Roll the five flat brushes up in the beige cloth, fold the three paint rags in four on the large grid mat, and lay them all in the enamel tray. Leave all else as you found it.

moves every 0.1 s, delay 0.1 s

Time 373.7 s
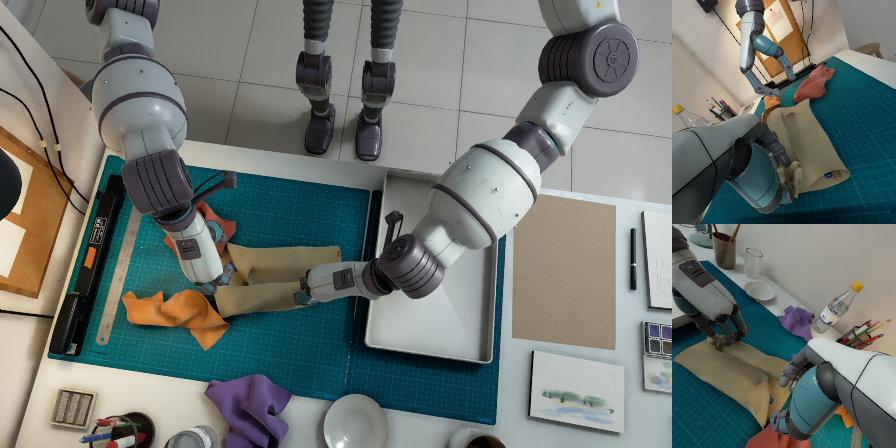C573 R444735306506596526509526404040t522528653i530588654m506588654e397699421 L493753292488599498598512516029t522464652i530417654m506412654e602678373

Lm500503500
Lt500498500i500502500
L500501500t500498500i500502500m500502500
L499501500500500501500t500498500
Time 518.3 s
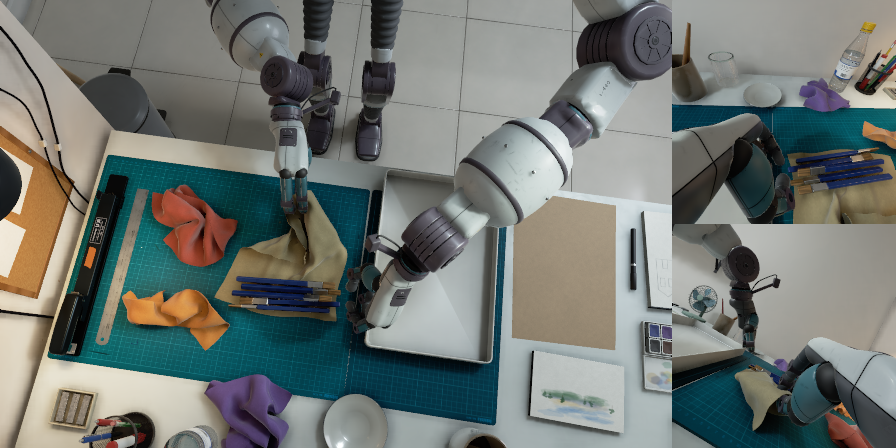C573 R480748336505579439492440421000t521552651i530569654m506567653e419727489 L504747288446581525498469595005t524460633i527423635m509446593e617673377

L500503499496502496500t500498500i500501500
L501507499492505491500t500498499
L500509500490506489500t500496499i500503499m500500497
L500509499490506489500t500498500i500502500m500499500
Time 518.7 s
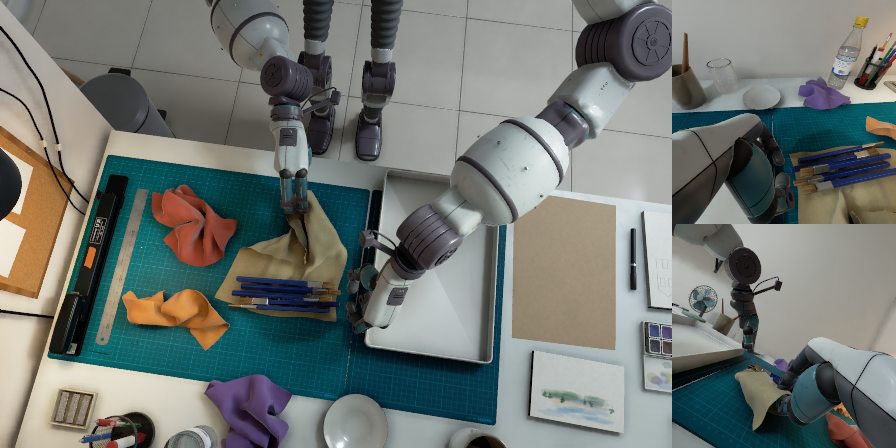C573 R480748336505579439492440421000t521552651i530569654m506567653e419727489 L505749288454586521500476597003t524459633i527424635m509446593e616673377

L501509499490505489500t500501500i500500501m500500501
L501510499490505489500t500499500i500502500m500500501
L499511500491504490500t500500501i500501500m500500501
L497511501492503492500t500496501i500504500
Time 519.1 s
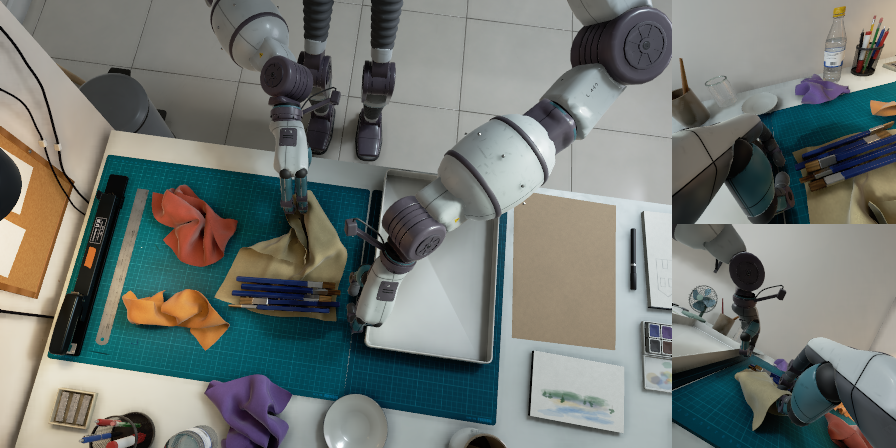C573 R480748336505579439492440421000t521552651i530569654m506567653e419727489 L506754287469594511504490599001t524458633i527426635m509446592e614674376

L496511502493503493500t500499499i500502499m500500499e494504499
L496511501493503494500t501496498i501505498m500500497e494504499
L495506500495502496500t501494497i501506497m500501496
L494503501i501506498m500500496
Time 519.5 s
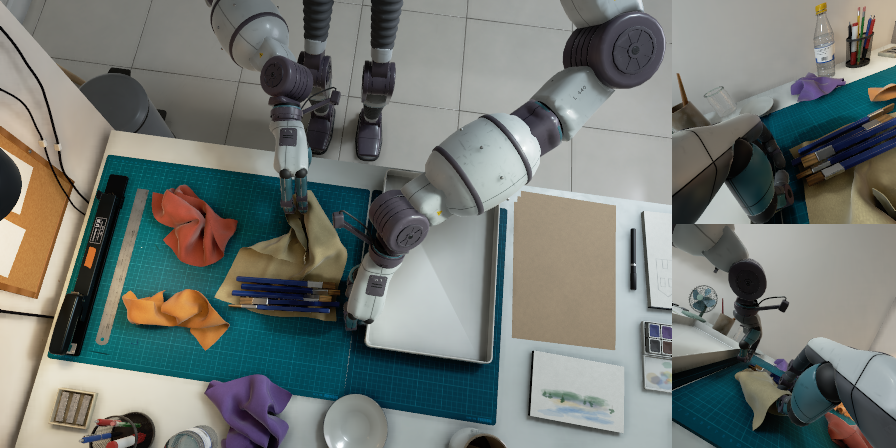C573 R480748336505579439492440421000t521552651i530569654m506567653e419727489 L504758287478598502508499600000t524454632i527430634m509446591e612675376

L494501501t499502502i499498502m500500503
L494500500t499503502m500500503
L494500501m500500503
L494499500m500499502
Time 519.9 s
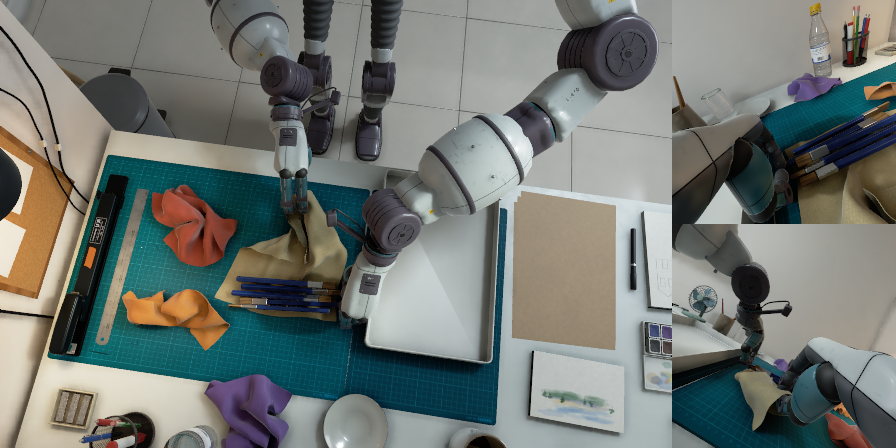C573 R480748336505579439492440421000t521552651i530569654m506567653e419727489 L502758287479598502508500600000t524454633i527430635m509446592e610677376

L494500501
L493500501
L493500501
L494500500
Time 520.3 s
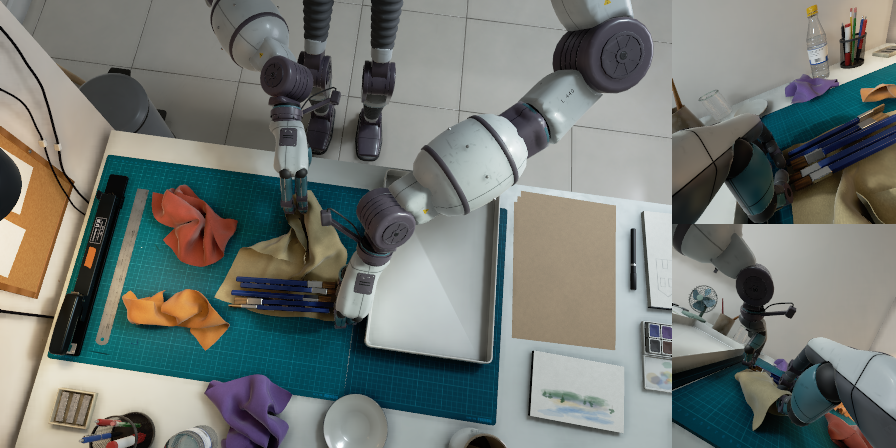C573 R480748336505579439492440421000t521552651i530569654m506567653e419727489 L499758287479598502508500600000t524454633i527429636m509445593e608677375

L494500500
L494500501
L498497501
L502493501
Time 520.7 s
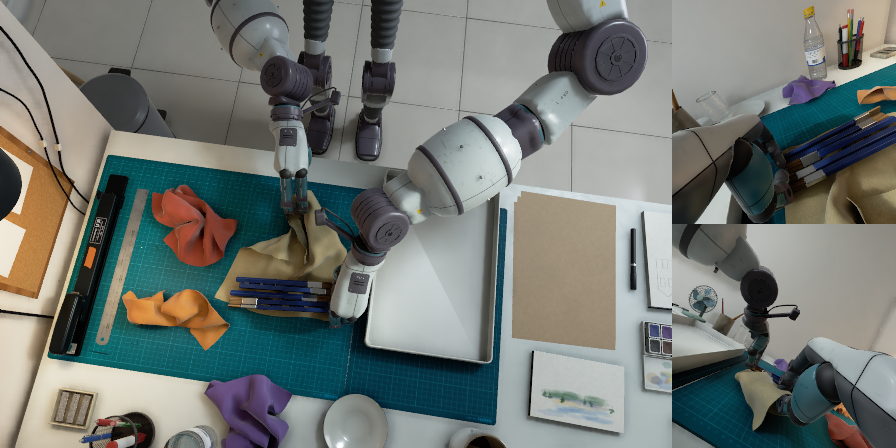C573 R480748336505579439492440421000t521552651i530569654m506567653e419727489 L497758287479598502508500600000t524454633i527429636m509445593e606678375

L504490500
L505489500t500501500i500499500
L507485501500504499500e511487497
L509480503500509499500t500502501i500498500e516481496
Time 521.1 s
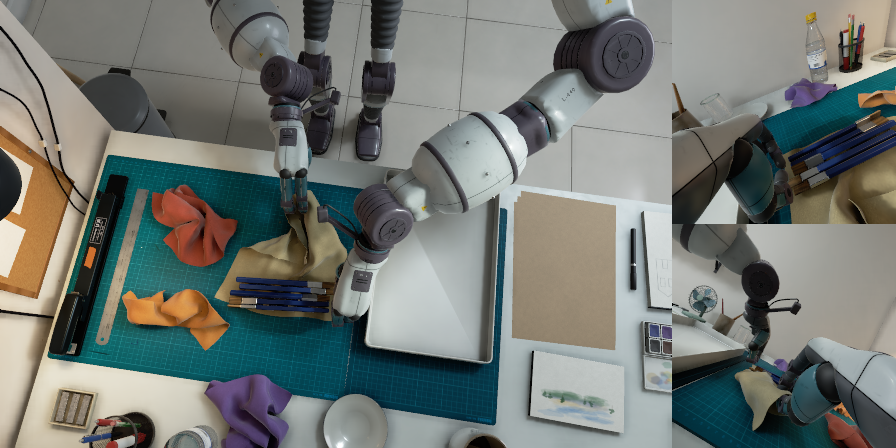C573 R480748336505579439492440421000t521552651i530569654m506567653e419727489 L498755288479598502508500600000t524454633i527429636m509445593e608677375

L510477504500511499500e518478497
L511479505500511498500t500502500e518480498
L509478505500512499500t500502500i500499500e517480497
L509480504501511499500
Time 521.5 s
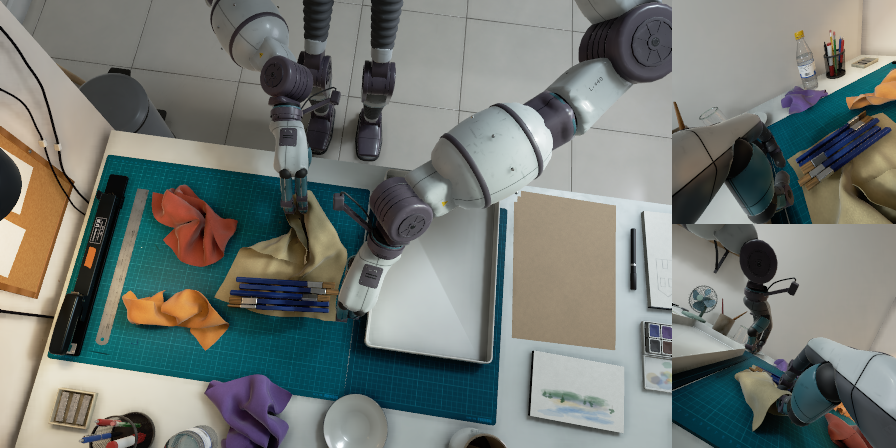C573 R480748336505579439492440421000t521552651i530569654m506567653e419727489 L502746289482598503522501598000t524456634i527427636m509445593e615669374

L506486502501507499500
hold
L500500501
hold
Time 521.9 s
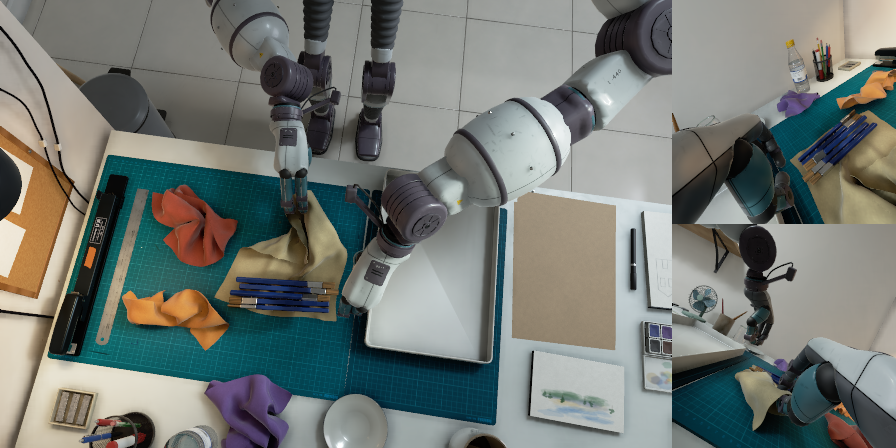C573 R480748336505579439492440421000t521552651i530569654m506567653e419727489 L505741291484599506532500595001t524457633i527427636m509445593e619664373

L500499499
hold
hold
R500502503503500501500 L501498504500503500500
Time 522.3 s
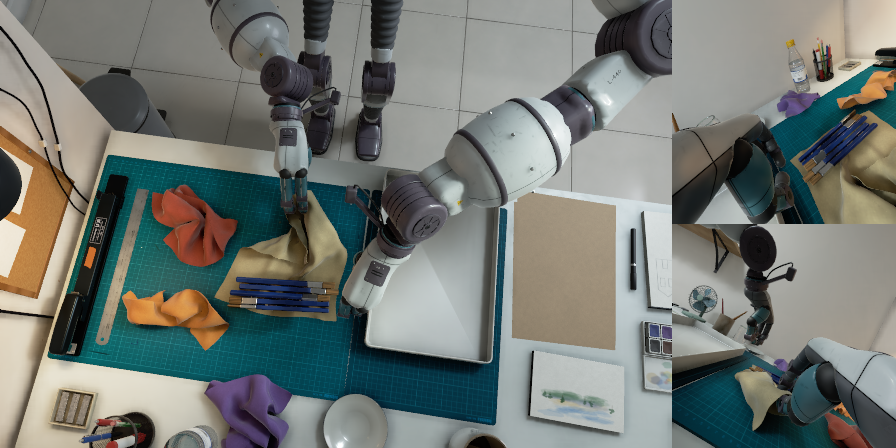C573 R480748336505579439492440421000t521552651i530569654m506567653e419727489 L505741291484598506532499595001t524457633i527427636m509445593e619663373

R501503507505501501500 L503497508500505500500
R502503509506501501500e493497497 L504496509500506500500
R503504510506501501500e494498497 L504496509500506500500
R501503508506501501500 L503495509500507501500
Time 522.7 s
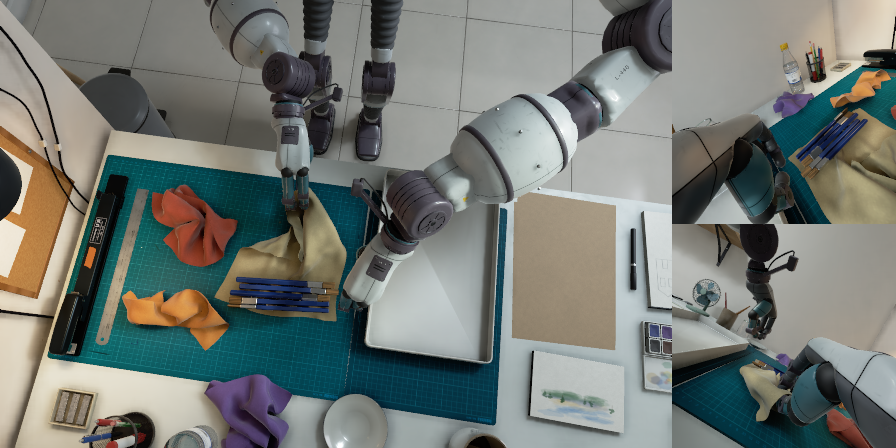C573 R480749339503583444492445417000t521552651i530569654m506567653e417726488 L506739293484599507538500592001t524457633i527427636m509445593e621662374

R502505509506500501500 L503497510500507500500
R502503509505500501500 L503497509500507500500
R501502509504501501500 L503497508500506500500
R501501509504501500500 L503499509501506500500
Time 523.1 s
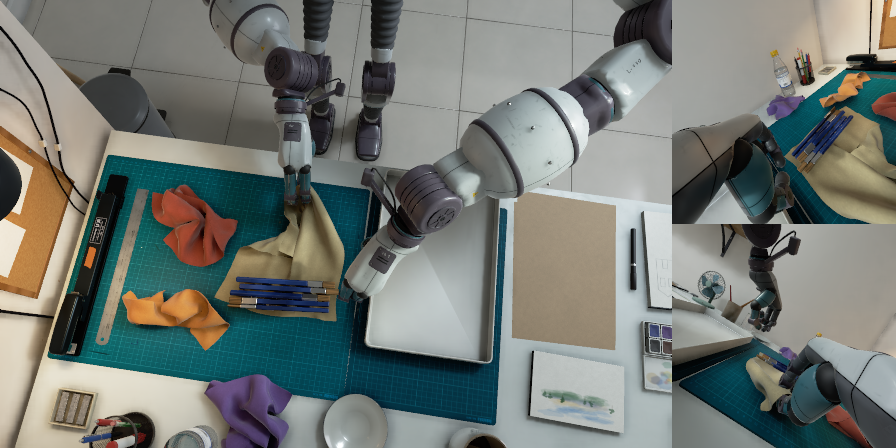C573 R481750343502587450492450414000t521552651i530569654m506567653e416726488 L507738297485599507546500589001t524457633i527427636m509445593e625660375

R501500508504501500500 L503499509501507500500
R501500508504500501500 L502498508501507501500
R501500508504500501500 L502498508500507501500
R501500509504501501500 L503498508500507500500
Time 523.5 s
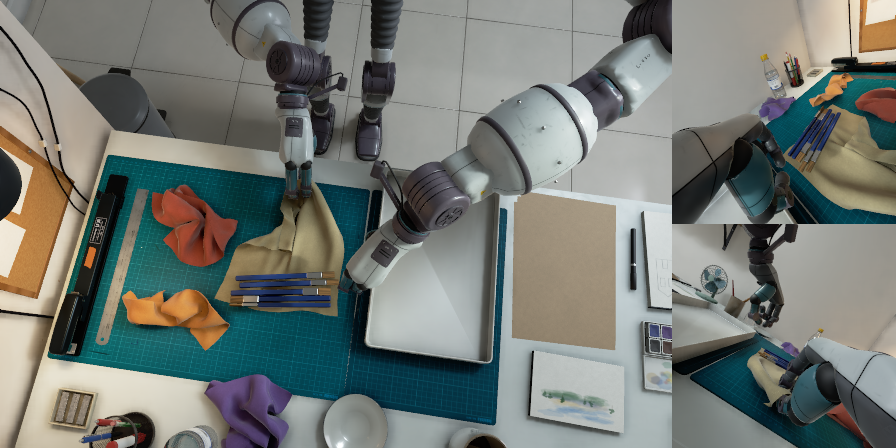C573 R481751347501589455492455411000t521552651i530569654m506567653e416726489 L508737301485598509554500584001t524457633i527427636m509445593e627658376

R502500509504501501500 L503499509500507500500
R502500509504500501500 L503499509501506500500e505491500
R501500508504500501500 L503499509501506500500
R501500508504501501500 L502498508500507500500
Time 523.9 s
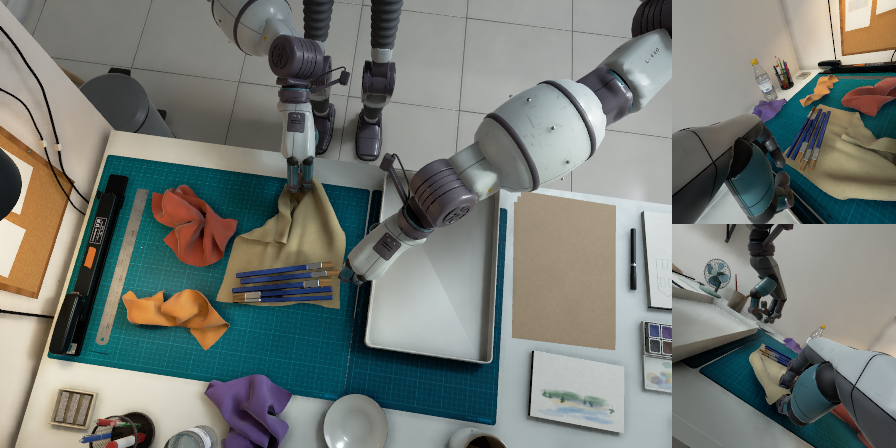C573 R482751351499592460492460409000t521552651i530569654m506567653e416726489 L510737305487598511563500578001t524457633i527427636m509445593e630655376

R501501509504501501500 L502499508500507500500
R502500509504500501500e497499499 L503499508500507500500
R501500509504500501500 L503498508501506500500
R501500508504501501500 L502498509501506500500
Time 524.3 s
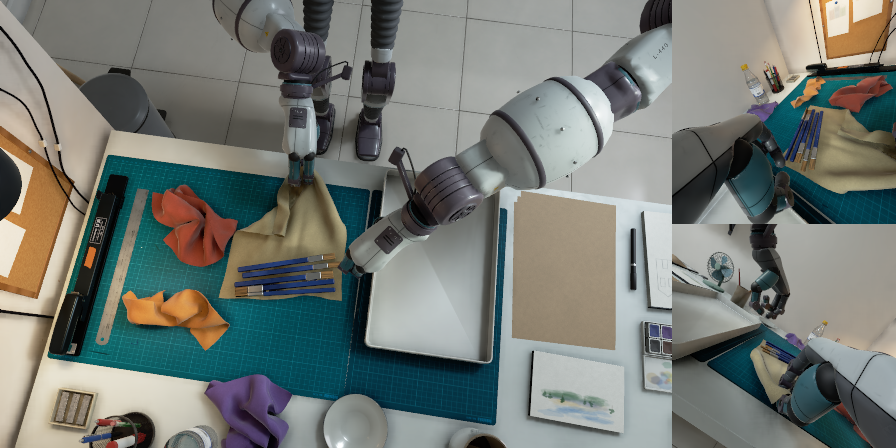C573 R482751355498594465492465407000t521552651i530569654m506567653e415725489 L511736308488599512570500571001t524457633i527427636m509445593e631653377

R501501508504501500500 L502498508500506500500
L502499505500504500500
hold
hold
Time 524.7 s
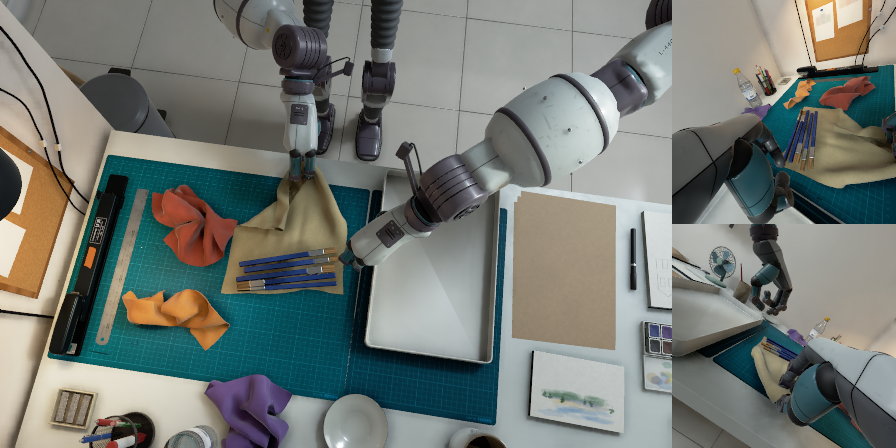C573 R483752357497595469491469405000t521552651i530569654m506567653e416725490 L512736311489599513575500567001t524457633i527427636m509445593e633651377

hold
hold
hold
R500500500502500500500
R499501499505500500500t501502500i499497499m500501500
